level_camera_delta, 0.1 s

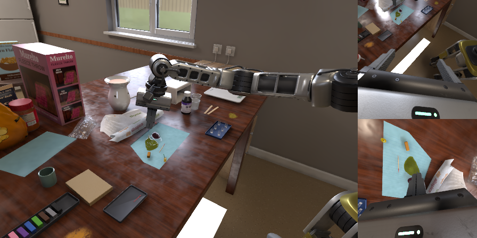R -81 365 631, -16 99 -2, -99 -16 -5, 0. L 162 197 110, -6 62 78, 99 12 -2, 110. Camera 447, 3 47 88, 100 -6 0

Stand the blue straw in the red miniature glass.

R503501539516492498501 L500500500
